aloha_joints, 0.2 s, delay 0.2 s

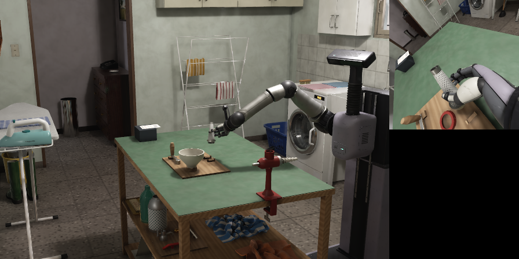R joints 136 11 -8 78 -68 -56 -149, 586 -439 146, 69 -63 -37, -72 -49 -49, 23, tips 13 19 105, 20 54 105, 6 55 105, -9 36 47. Torso joints 633. Base. Camera 1717 1601 784, -43 -86 -26, -89 45 -1
[2.378, 0.191, -0.142, 1.360, -1.187, -0.982, -2.608, 0.28, 0.013, 0.019, 0.105, 0.020, 0.054, 0.105, 0.006, 0.055, 0.105, -0.009, 0.036, 0.047, 0.633, 0.000, 0.000, 0.000]

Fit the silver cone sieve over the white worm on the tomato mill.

[2.488, 0.231, -0.044, 1.433, -0.940, -1.148, -2.542, 0.10, 0.014, 0.036, 0.101, 0.019, 0.046, 0.103, 0.005, 0.047, 0.102, -0.009, 0.036, 0.047, 0.633, 0.000, 0.000, 0.000]
